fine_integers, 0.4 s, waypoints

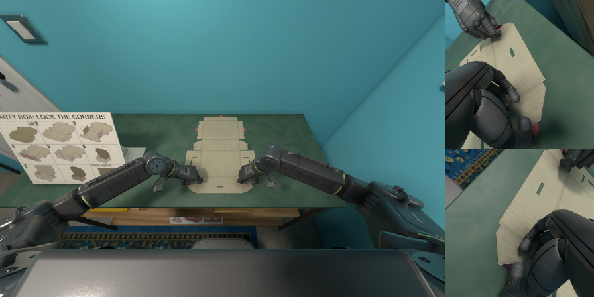R 375 -112 3, -2 -26 -96, 9 96 -27, 8, tips 14 25 88, 15 55 92, 5 37 62, -8 34 55, -18 33 50. L 376 127 -1, 0 -4 -100, -9 100 -4, 12, tips 14 -22 91, 14 -57 92, 5 -37 63, -9 -34 56, -18 -33 50. Base. Head 0 54. Camera 123 -1 605, 59 0 -81, 0 -100 0
37523,-11243,338,-1425,-31001,4197,798,1375,2502,8818,1451,5463,9153,490,3658,6226,-849,3410,5516,-1757,3276,5011,37560,12708,-93,-1409,31365,-606,1235,1382,-2193,9072,1418,-5677,9206,542,-3699,6250,-862,-3427,5556,-1802,-3261,4992,0,0,0,3,9433

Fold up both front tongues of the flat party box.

37560,-10887,-271,-1439,-31156,3256,1297,1411,2437,8953,1264,6390,9432,553,3612,6293,-855,3415,5502,-1810,3277,5022,37564,13143,57,-1398,31380,-480,1356,1424,-2117,9279,1353,-5767,9320,540,-3707,6251,-870,-3391,5519,-1810,-3212,5048,20,5,1,1,9408
